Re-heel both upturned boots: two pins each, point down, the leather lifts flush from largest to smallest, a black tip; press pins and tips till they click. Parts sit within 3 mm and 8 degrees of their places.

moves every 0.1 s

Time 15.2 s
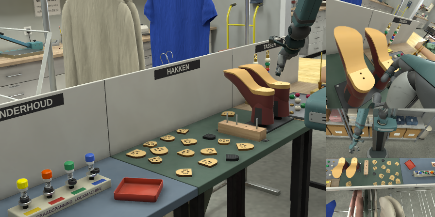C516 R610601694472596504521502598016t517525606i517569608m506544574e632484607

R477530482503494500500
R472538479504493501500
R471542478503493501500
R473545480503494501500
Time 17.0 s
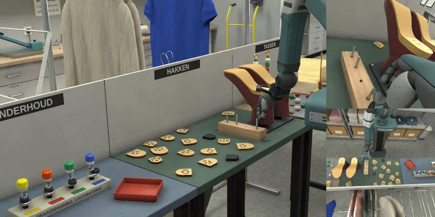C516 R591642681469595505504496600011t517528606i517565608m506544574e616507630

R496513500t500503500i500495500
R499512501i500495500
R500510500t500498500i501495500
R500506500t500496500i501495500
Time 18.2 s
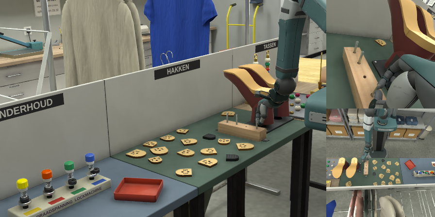C516 R590646681469595505504496600001t517531606i519551608m507544574e615512633

Rt500505500
Rt500505500
Rt500505500
Rt501505497i501495497m500500499
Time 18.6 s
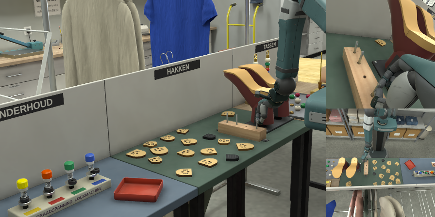C516 R590646681469595505504495600000t517536607i519552608m507544575e615512633

Rt501509494i502490493m500500497
R500499500t501508495i502490494
R500495500t501509495m500500497
R500491500m500500497
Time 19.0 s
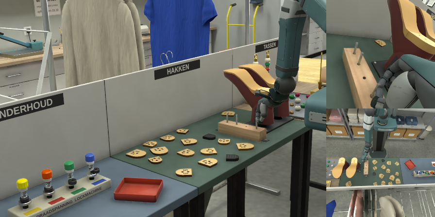C516 R590645681469595506504495600000t517535607i519551608m507544571e615511632

R500489500m500500497
R500489499m500500497
R500490500
R500492500m500500497
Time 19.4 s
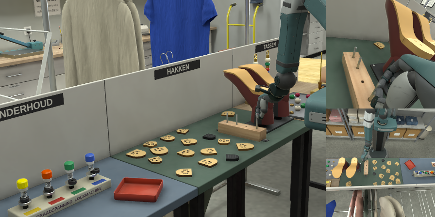C516 R590640681469595505504495600000t517535607i519551608m507544568e616508630

R500495500
Rm500500497
hold
Rm500500497
R500498500
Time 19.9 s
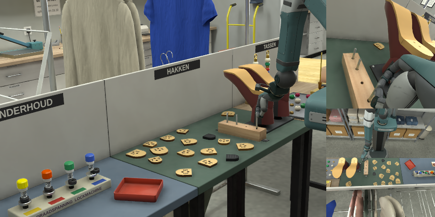C516 R590640681469595505504495600000t517535607i519551608m507544564e616507629

R500491500
R500483501m500501499
R503471505500501500500
R506461510500502500500
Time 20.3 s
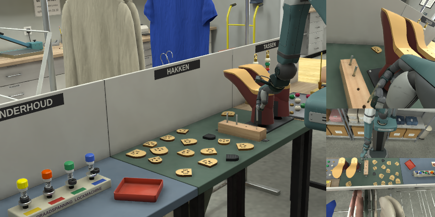C516 R591630683469595506505495600000t517535607i519551608m507545562e618501625

R510453517500503500500
R513449524500504500500
R515447527500505500500
R516449529500505500500
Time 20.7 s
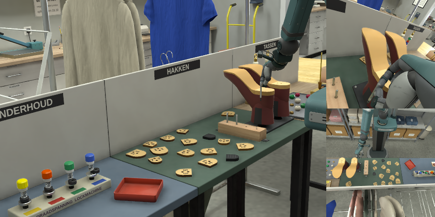C516 R597608693469595508511495599000t517535607i519551608m507545562e625489613

R520457535500506500500
R524468541500506500500
R527483548500507500500
R530495553500507500500
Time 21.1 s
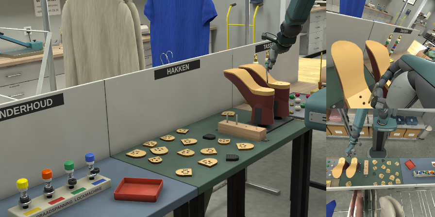C516 R607596712470595510521496598000t517535607i519550608m507545562e630487613

R531500554500507500500t501510494i502490493
R532501554501506500500t502512493i503489492
R531502551501506500500t502514492i503487491
R527504544501505500500t502516490i503485489
